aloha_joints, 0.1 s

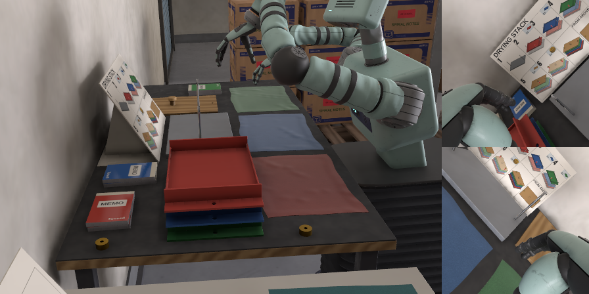R joints -59 71 80 132 114 -66 29, 338 -453 944, 3 3 -100, 100 6 3, 81, tips 13 -10 103, 18 89 104, 3 90 105. L joints 122 34 -50 93 132 -148 138, 499 -25 1130, 0 0 -100, -100 0 0, 81, tips 13 10 103, 18 -89 104, 3 -89 105. Torso joints 139. Base. Camera 621 1337 1444, -5 -92 -39, -100 6 -3
[2.129, 0.598, -0.875, 1.615, 2.310, -2.579, 2.401, 1.00, 0.013, 0.010, 0.103, 0.018, -0.089, 0.104, 0.003, -0.089, 0.105, -1.033, 1.247, 1.405, 2.301, 1.991, -1.160, 0.514, 1.00, 0.013, -0.010, 0.103, 0.018, 0.089, 0.104, 0.003, 0.090, 0.105, 0.139, 0.000, 0.000, 0.000]

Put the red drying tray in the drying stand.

[2.127, 0.598, -0.874, 1.615, 2.309, -2.579, 2.400, 1.00, 0.013, 0.010, 0.103, 0.018, -0.089, 0.104, 0.003, -0.089, 0.105, -0.848, 1.286, 1.275, 2.294, 1.988, -1.167, 0.476, 1.00, 0.013, -0.010, 0.103, 0.018, 0.089, 0.104, 0.003, 0.090, 0.105, 0.139, 0.000, 0.000, 0.000]
